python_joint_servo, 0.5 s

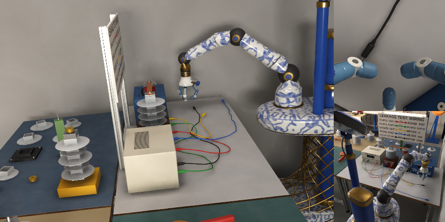R joints 10 46 -2 71 0 63 -34, 620 -115 72, 0 -2 -100, 92 39 -1, 33, tips 0 -25 133, 21 12 133, -21 12 133. Torso joints 468. Base. Camera 403 2007 787, 15 -93 -34, -99 -13 -9
arm.servo_j([0.178, 0.797, -0.030, 1.243, 0.004, 1.101, -0.600])
arm.gripper.move(0.033)
arm.move_thumb(0.000, -0.025, 0.133)
arm.move_index(0.021, 0.012, 0.133)
arm.move_middle(-0.021, 0.012, 0.133)
torso.move(0.468)
base.move(0.000, 0.000, 0.000)

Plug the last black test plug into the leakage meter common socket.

arm.servo_j([0.218, 0.833, -0.031, 1.225, 0.024, 1.088, -0.607])
arm.move_index(0.022, 0.012, 0.133)
arm.move_middle(-0.022, 0.012, 0.133)
